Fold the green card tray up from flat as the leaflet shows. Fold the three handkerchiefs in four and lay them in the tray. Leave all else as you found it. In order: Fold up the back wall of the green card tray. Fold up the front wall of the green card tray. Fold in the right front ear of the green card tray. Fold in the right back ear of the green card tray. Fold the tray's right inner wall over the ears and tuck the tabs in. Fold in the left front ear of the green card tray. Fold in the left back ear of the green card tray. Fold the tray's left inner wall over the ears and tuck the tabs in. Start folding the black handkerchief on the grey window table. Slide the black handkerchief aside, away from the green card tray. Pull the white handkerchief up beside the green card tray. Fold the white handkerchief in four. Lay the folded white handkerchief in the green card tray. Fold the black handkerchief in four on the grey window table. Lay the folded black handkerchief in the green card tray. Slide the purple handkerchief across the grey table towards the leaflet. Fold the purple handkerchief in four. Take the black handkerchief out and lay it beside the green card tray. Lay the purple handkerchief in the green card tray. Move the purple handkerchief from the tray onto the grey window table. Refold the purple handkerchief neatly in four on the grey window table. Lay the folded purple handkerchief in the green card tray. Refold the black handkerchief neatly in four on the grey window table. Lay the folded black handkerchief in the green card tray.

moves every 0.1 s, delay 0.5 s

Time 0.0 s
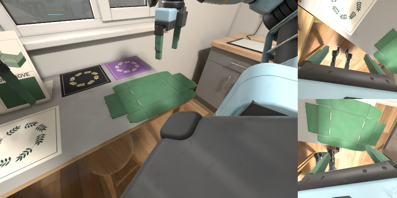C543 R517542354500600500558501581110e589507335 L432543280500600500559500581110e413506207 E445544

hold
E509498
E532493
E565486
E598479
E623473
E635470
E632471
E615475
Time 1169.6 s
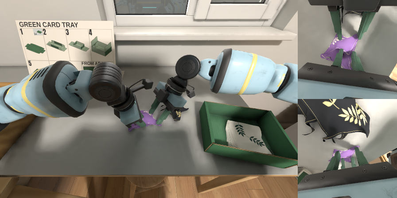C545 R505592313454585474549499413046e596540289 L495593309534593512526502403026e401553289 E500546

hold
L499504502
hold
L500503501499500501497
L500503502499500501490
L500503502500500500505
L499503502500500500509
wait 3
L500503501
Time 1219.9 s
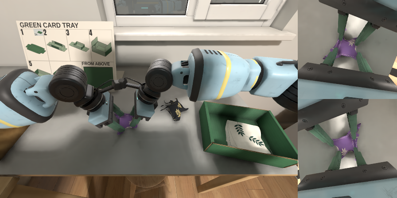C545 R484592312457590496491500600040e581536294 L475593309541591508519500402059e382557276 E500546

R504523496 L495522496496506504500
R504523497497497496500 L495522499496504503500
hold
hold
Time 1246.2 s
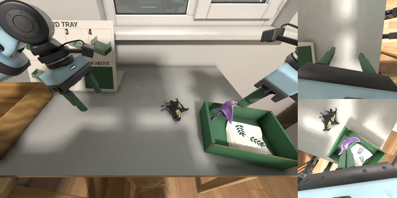C546 R564559301484597520584503554002e635527251 L454569314525597493476499403073e381543276 E500546

R508510491500499500500
R508509491
R507508491500499500500
R508509491500499500500
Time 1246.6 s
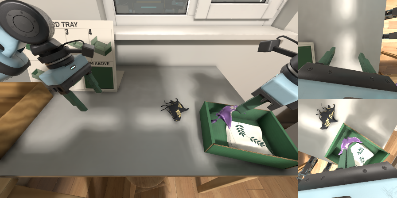C546 R565564299484597520584503554002e636530249 L454569314525597493476499403073e381543276 E500546

R508509491500498500500
R508509491
R507510491
R507511492500499500500
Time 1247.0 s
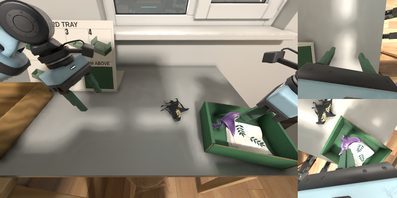C546 R568569296484597520584503554002e639532244 L454569314525597493476499403073e381543276 E500546

R507511492
R507511492
R506512492500499500500
R505512493
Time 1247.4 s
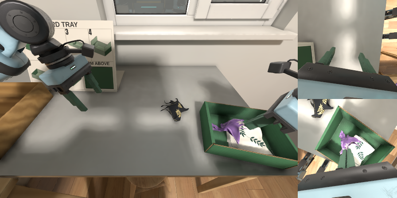C546 R571573292483597519583503556002e641535238 L454569314525597493476499403073e381543276 E500546

R505512493
R505512493
R506512494
R504510496
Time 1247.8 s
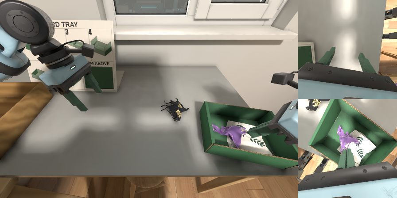C546 R574578288483597519582503557002e643537232 L454569314525597493476499403073e381543276 E500546

R503507497
R501504498
hold
hold
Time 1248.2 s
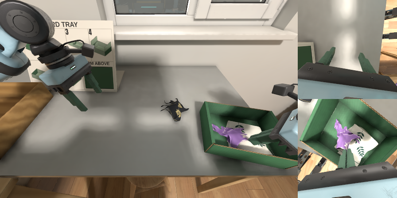C546 R576582285483597519582503558002e644539226 L454569314525597493476499403073e381543276 E500546

hold
hold
hold
hold
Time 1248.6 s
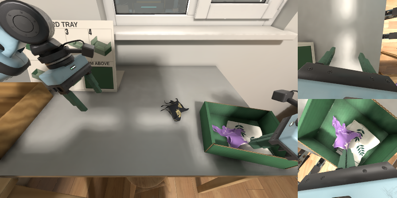C546 R577586284483597519582503558002e645540223 L454569314525597493476499403073e381543276 E500546

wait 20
R501503500
R501506499
R501505499
hold
hold
hold
R500500500500500499510
R500500500500500499507
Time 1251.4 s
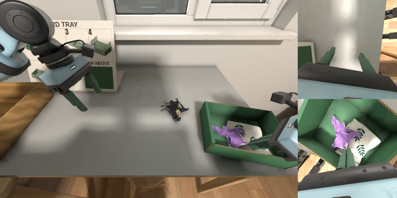C546 R578587284483597519582503558002e645541223 L454569314525597493476499403073e381543276 E500546

R500500500500500500500
hold
R500500500500500500508
R500499500
R500498500
R500497499
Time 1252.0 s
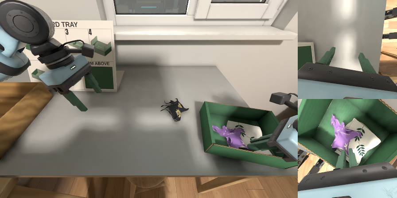C546 R578587284484597519582502558012e645541223 L454569314525597493476499403073e381543276 E500546

R500494499
R501490499
R501485500
R499478502499500500500
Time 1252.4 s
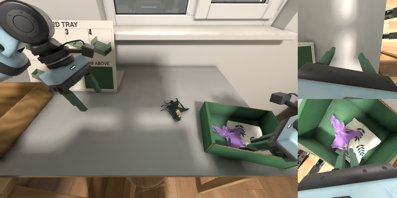C546 R578587284484597519582502558016e645541223 L454569314525597493476499403073e381543276 E500546

R496472505498499499504
R494468508497497498500
R492467513496496497505e491483531
R490467518496495497500
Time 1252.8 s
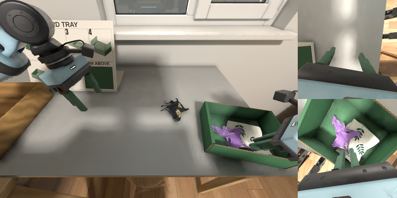C546 R578585283484597519582502558016e645540223 L454569314525597493476499403073e381543276 E500546

R488468521496494497505
R487473523496494497500
R489480520497495497500
R494490511
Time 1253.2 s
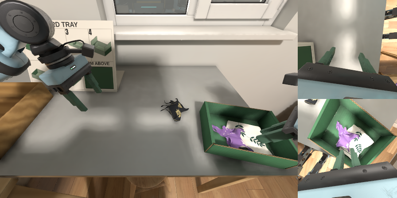C546 R577573285485597516581503559020e644537229 L454569314525597493476499403073e381543276 E500546

R498497503
hold
hold
R493500503499498499500 L499500500
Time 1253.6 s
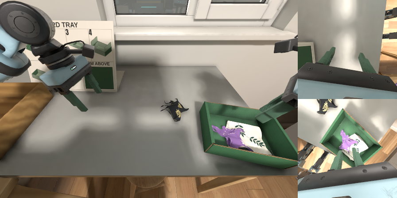C546 R573561293488599510576503565030e638530246 L454569314525597493476499403073e381543276 E500546

R485500507499495498505e489492516
R476499511498491496500e481488526
R470498513497489495506e473487534
R467498514496488495500e470488535
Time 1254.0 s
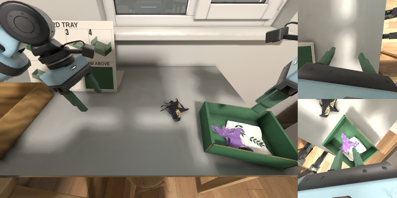C546 R570557297489599508574503567030e635528250 L454569314525597493476499403073e381543276 E500546

R467500515496488495503
R467503516498488496500
R466505517499487497500
R467507517499487499500
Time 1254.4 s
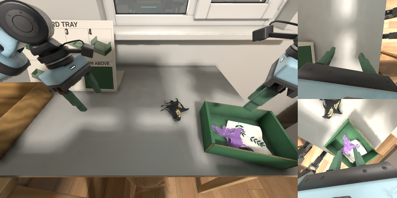C546 R565556299492600505569502573035e631524257 L454569314525597493476499403073e381543276 E500546

R467509517500488500505
R466511518501488500500e471501519
R466511518501488500500e469501518
R467511518500488500500e468503517
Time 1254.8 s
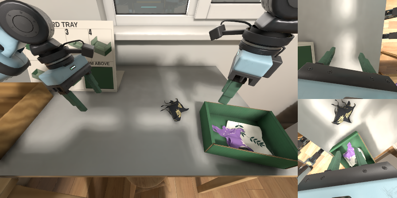C546 R550556306499600499555501584041e617521272 L454569314525597493476499403073e381543276 E500546

R468512517500488500504e469504515
R474509514501490500500
R481506510501493501500
R490503506500496501500
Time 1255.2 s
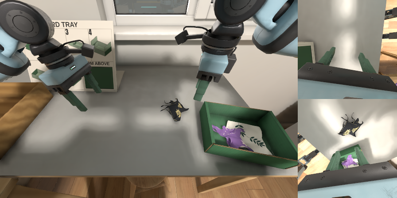C546 R537560313500600498540502592046e603521282 L454569314525597493476499403073e381543276 E500546

R497501502500499500500
hold
hold
hold
